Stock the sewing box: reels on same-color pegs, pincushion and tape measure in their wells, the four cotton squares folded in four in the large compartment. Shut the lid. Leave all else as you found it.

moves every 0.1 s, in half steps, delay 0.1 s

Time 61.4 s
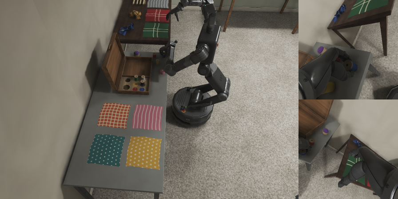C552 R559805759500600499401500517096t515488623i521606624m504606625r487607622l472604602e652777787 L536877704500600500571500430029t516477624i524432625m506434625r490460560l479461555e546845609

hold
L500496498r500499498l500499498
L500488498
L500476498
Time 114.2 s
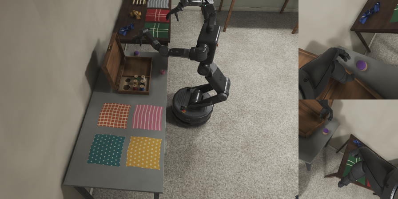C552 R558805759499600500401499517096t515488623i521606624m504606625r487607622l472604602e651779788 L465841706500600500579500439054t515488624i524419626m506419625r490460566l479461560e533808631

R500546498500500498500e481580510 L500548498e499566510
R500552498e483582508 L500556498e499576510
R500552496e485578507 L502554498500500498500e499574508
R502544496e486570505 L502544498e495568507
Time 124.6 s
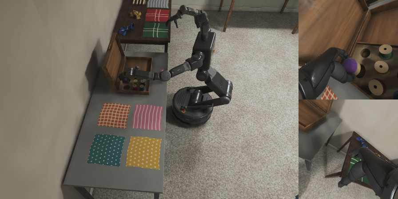C552 R558825759499600500401500517096t515488623i521606624m504606625r487607622l472604602e644812791 L439856585500600501571501429056t515490624i524418626m506419625r490457556l478458551e529823569

Lm499507499
hold
hold
hold
hold
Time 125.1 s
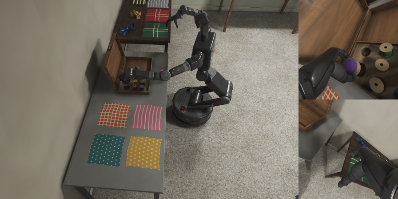C552 R558825759499600500401500517096t515488623i521606624m504606625r487607622l472604602e644812791 L439856585500600500571500429056t515489624i524418626m506419625r490457556l478458551e529823569

L502496502
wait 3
L502498502
L502502502
L502508502
L504510500
L504508500t500484498
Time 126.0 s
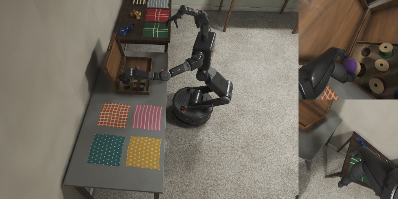C552 R558825759499600500401500517096t515488623i521606624m504606625r487607622l472604602e644812791 L439858585500600500571500429056t515489624i524418626m506419625r490457556l478458551e529824569

L502508500
L502508502
L502510502
L502508502
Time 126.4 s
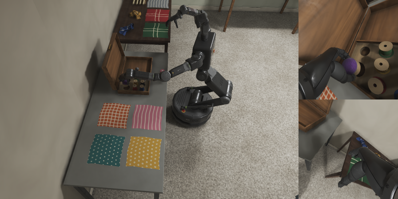C552 R558825759499600500401500517096t515488623i521606624m504606625r487607622l472604602e644812791 L439860585500600500571500429056t515489624i524418626m506419625r490457556l478458551e530826568

L502508502
L502508502
L504508500
L504508500
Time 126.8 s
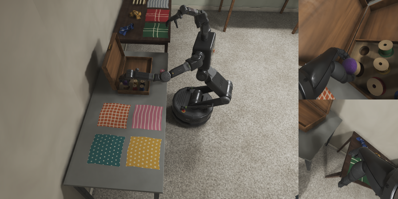C552 R558825759499600500401500517096t515488623i521606624m504606625r487607622l472604602e644812791 L439863585500600500571500429056t515489624i524418626m506419625r490457556l478458551e530827568

L502510500
L502510500
L502508500
L502508500
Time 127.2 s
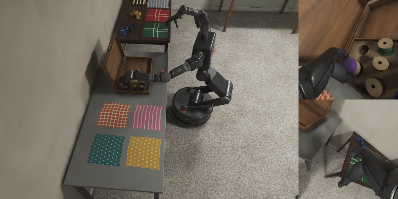C552 R558825759499600500401500517096t515488623i521606624m504606625r487607622l472604602e644812791 L439865585500600500571500429056t515489624i524418626m506419625r490457556l478458551e530828568

L502510502
L502510502
L502508500
L502506500
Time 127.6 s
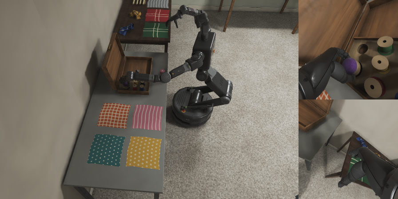C552 R558825759499600500401500517096t515488623i521606624m504606625r487607622l472604602e644812791 L439868585500600500571500429056t515489624i524418626m506419625r490457556l478458551e530829568

L502506500
L502506502
L502506500
L502506500
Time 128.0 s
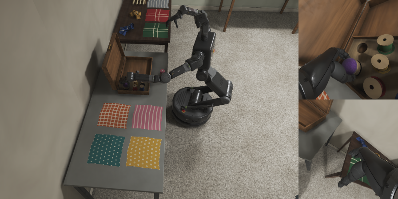C552 R558825759499600500401500517096t515488623i521606624m504606625r487607622l472604602e644812791 L439870585500600500571500429056t515489624i524418626m506419625r490457556l478458551e531830569

L502506500
L502508502
L502508500
L504506500
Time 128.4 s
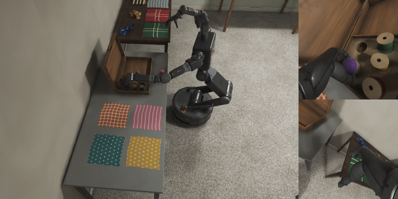C552 R558825759499600500401500517096t515488623i521606624m504606625r487607622l472604602e644812791 L439872585500600500571500429056t515489624i524418626m506419625r490457556l478458551e531831569

L502506500
L502506500
L502506500
L502506500
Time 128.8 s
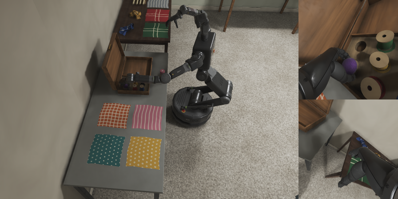C552 R558825759499600500401500517096t515488623i521606624m504606625r487607622l472604602e644812791 L439874585500600500571500429056t515489624i524418626m506419625r490457556l478458551e531832569

L502506500
L502506500
L504506500
hold
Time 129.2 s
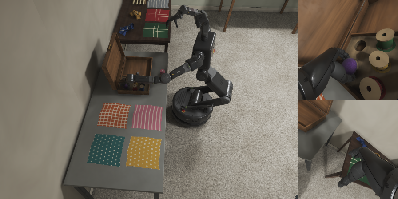C552 R559825759499600500401499517096t515488623i521606624m504606625r487607622l472604602e644812791 L439875585499600501571501429056t515489624i524418626m506419625r490457556l478458551e531833569

L502498500
hold
hold
hold
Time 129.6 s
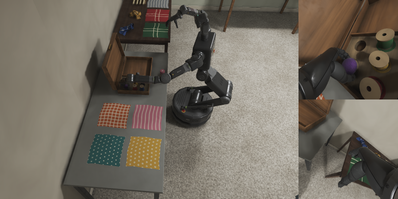C552 R558825759499600499401500517096t515488623i521606624m504606625r487607622l472604602e643812791 L439875586499600500571501429056t515489624i524418626m506419625r490457556l478458551e531832569

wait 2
Lt500490499i500505499m500505499
Lt500498500i500501500m500501500
Lt500501500i500499500m500499500
Lt500501500i500498500m500498500
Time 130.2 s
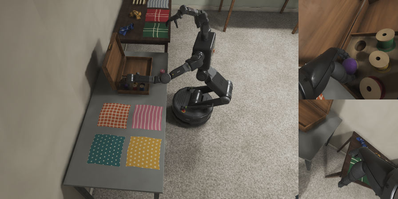C552 R558825759499600499401500517096t515488623i521606624m504606625r487607622l472604602e643812791 L439875586499600500571501429058t514490624i524417626m506418625r490457556l478458551e531832569

Lt500501500i500498500m500498500
Lt500503500i500497500m500497500
Lt501506500i500494500m500494500r500501502l500501501
Lt501506500i500493500m500493500r500503503l501503503
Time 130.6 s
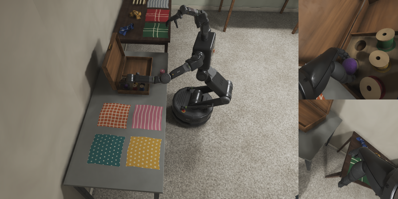C552 R558825759499600500401500517096t515488623i521606624m504606625r487607622l472604602e643812791 L439875585499600500571501429060t514491624i523416626m506416625r490457556l478458551e531832569

Lt501507500i500492500r500501505l501502505
Lt502507500i501492499m500499500r500501503
Li501492499r500500502
Li501495499r500500502l500500502
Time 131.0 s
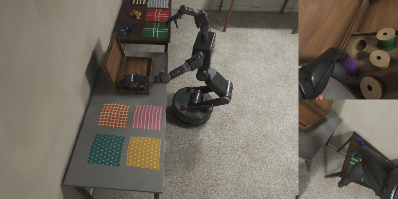C552 R558825759499600500401500517096t515488623i521606624m504606625r487607622l472604602e644812791 L439875585499600500571501429069t513494624i523409625m506410625r490459561l479461556e531832569

Lt503506499i500503500r500500502
L504498498i500502500r500501505l500500504
Lt502497500i500503500m500502500r500501503l501500502
Lt500497500i500502500m501501500r500500502l501500502
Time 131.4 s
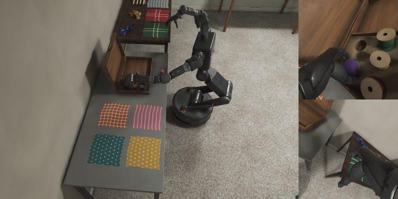C552 R559825759499600500401500517096t515488623i521606624m504606625r487607622l472604602e644812791 L439875585500600500571500429073t516498624i524409625m506411625r490460565l478461559e531832569

Lr500500501
L502496500t499500500
L502488500m500500501
L502474500
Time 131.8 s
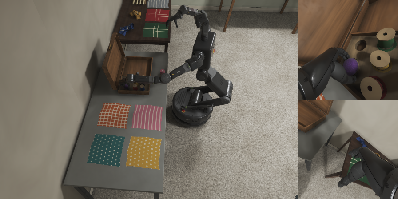C552 R558825759499600500401500517096t515488623i521606624m504606625r487607622l472604602e643812791 L439874585500600500571500429069t515495624i524411625m507411625r490460566l479461560e531832569

L502456500
L502440502
L502426502
L506420503
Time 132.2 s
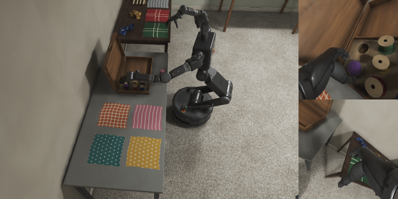C552 R558825759499600500401500517096t515488623i521606624m504606625r487607622l472604602e644812791 L439864585500600500571501429069t515495624i524411625m507412626r490460566l479461560e530828568

L517424508
L532440517500502500500
L549466529500504500500
L564490538
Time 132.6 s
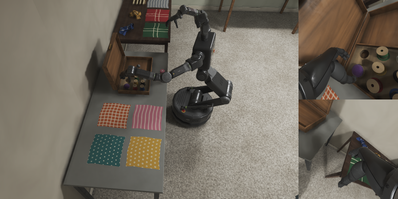C552 R558825759499600499401500517096t515488623i521606624m504606625r487607622l472604602e644812791 L446852590499600500570500428069t515495624i524411625m507412626r490460566l479461560e533827563

L570504543502504498500
L572504543502504498500e541520450
L572504543502504500500
L570506542500504500500
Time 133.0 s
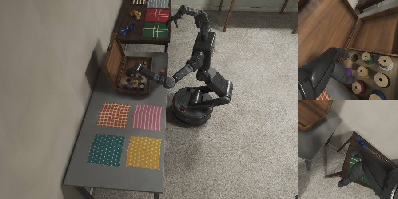C552 R558825759500600499401500517096t515488623i521606624m504606625r487607622l472604602e643813791 L459853597499600500568500427069t515495624i524411625m507412626r490460566l479461560e541832553

L570506543500504500500
L570504543500504498500
L570504542502504498500
L570504543502504498500
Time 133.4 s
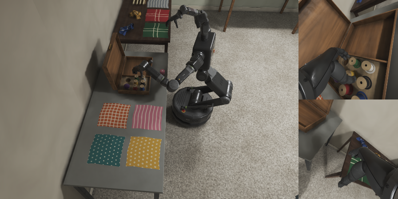C552 R558825759499600499401500517096t515488623i521606624m504606625r487607622l472604602e643813791 L473854606500600500566500425069t515495624i524411625m507412626r490460566l479461560e548833546

L570506542500504500500
L570504542500504500500
L570504542500504500500
L570504543502504498500
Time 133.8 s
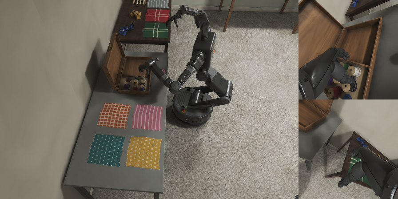C552 R559825759499600499401500517096t515488623i521606624m504606625r487607622l472604602e643813791 L488855615499600500564500423069t515495624i524411625m507412626r490460566l479461560e552832542

L570506543502504498500
L568506542500504500500
L568506542500504500500
L570504542500504500500
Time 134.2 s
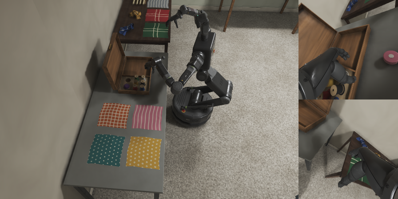C552 R559825759499600500401500517096t515488623i521606624m504606625r487607622l472604602e643813791 L502857624500600500562500422069t515495624i524411625m507412626r490460566l479461560e554832540

L568504542500504498500
L570506543500506498500
L568506542
L568508542500504500500
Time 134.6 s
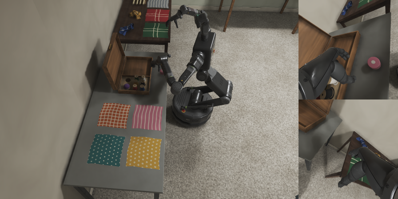C552 R559825759499600499401500517096t515488623i521606624m504606625r487607622l472604602e643813791 L518859633500600500559500420069t515495624i524411625m507412626r490460566l479461560e553834542

L566514540500504500500
L560526536
L542548524
L521564512502502500500
